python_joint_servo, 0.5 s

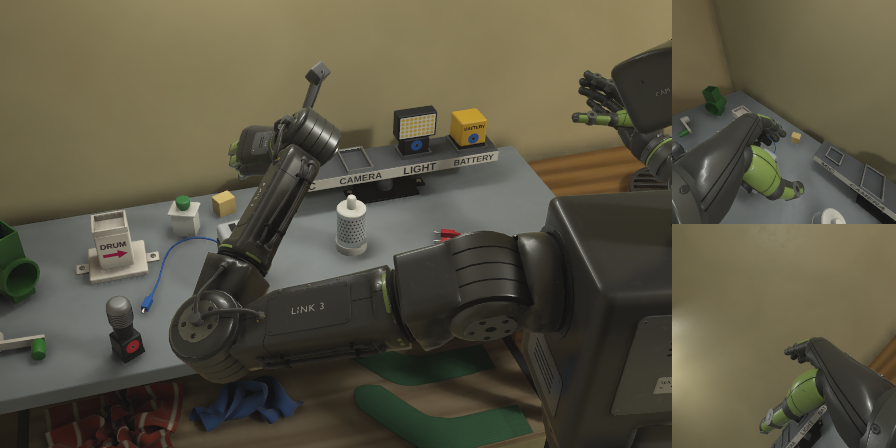R joints 17 16 -15 118 28 -27 88, 539 -75 290, 41 90 17, 90 -43 11, 96, tips 15 -12 123, 21 106 124, 4 106 125, -13 107 122, -28 104 102. L joints 18 68 -1 122 36 -84 107, 499 431 231, 61 -24 -75, -38 -93 -1, 73, tips 15 -3 124, 21 -91 125, 4 -91 125, -12 -92 122, -28 -93 108. Torso joints 392. Base. Camera -579 430 926, 79 -7 -61, -9 -100 0
right.servo_j([0.296, 0.279, -0.254, 2.064, 0.495, -0.473, 1.542])
right.gripper.move(0.096)
right.move_thumb(0.015, -0.012, 0.123)
right.move_index(0.021, 0.106, 0.124)
right.move_middle(0.004, 0.106, 0.125)
right.move_ring(-0.013, 0.107, 0.122)
right.move_little(-0.028, 0.104, 0.102)
left.servo_j([0.322, 1.188, -0.024, 2.123, 0.629, -1.471, 1.868])
left.gripper.move(0.073)
left.move_thumb(0.015, -0.003, 0.124)
left.move_index(0.021, -0.091, 0.125)
left.move_middle(0.004, -0.091, 0.125)
left.move_ring(-0.012, -0.092, 0.122)
left.move_little(-0.028, -0.093, 0.108)
torso.move(0.392)
base.move(0.000, 0.000, 0.000)

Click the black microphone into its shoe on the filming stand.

right.servo_j([0.297, 0.278, -0.254, 2.063, 0.494, -0.474, 1.542])
left.servo_j([-0.105, 1.165, 0.366, 2.190, 0.509, -1.679, 2.027])
left.move_ring(-0.012, -0.091, 0.121)
left.move_little(-0.028, -0.092, 0.108)
